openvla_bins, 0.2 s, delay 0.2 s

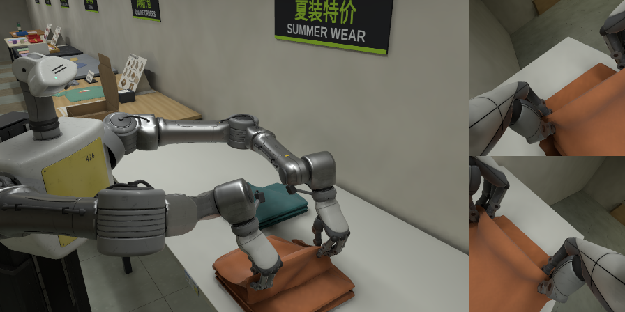R 67 306 987, -9 80 60, 66 49 -56, 3, tips 16 32 135, 25 52 135, 3 51 135, -11 49 130. L 237 257 1081, -13 81 57, -51 -54 66, 1, tips 16 -37 135, 26 -55 136, 3 -55 137, -12 -51 131. Base. Camera 1587, -4 -92 -40

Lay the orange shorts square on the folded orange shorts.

134 139 124 130 129 129 0 128 128 128 128 128 128 128 128 128 128 128 128 133 139 124 131 128 130 0 128 128 128 128 128 128 128 128 128 128 128 128 128 128 128
